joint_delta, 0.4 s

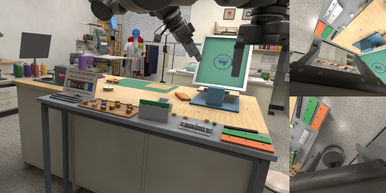R joints 29 -3 5 76 -19 -106 15, 586 -241 247, 0 0 -100, 0 -100 0, 110. L joints 43 17 -61 89 -37 -62 78, 613 51 278, 61 -17 -77, 36 93 8, 110. Torso joints 945. Base. Camera 152 -589 295, 38 89 -24, 93 -37 8

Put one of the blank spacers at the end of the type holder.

L573595279524428666787500 B500500500
